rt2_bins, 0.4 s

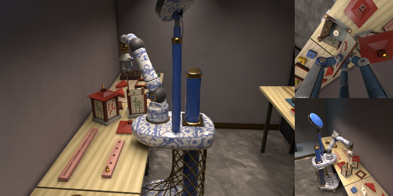R 335 -387 374, -1 0 -100, 97 25 -1, 0, tips 0 -10 146, 5 4 145, -5 4 146. Base. Camera -64 1435 920, 12 -91 -39, -99 -12 -3

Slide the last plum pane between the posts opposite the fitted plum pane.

0 128 129 120 129 124 126 185 128 128 128 128 128 128 128 128 128 128 128 128
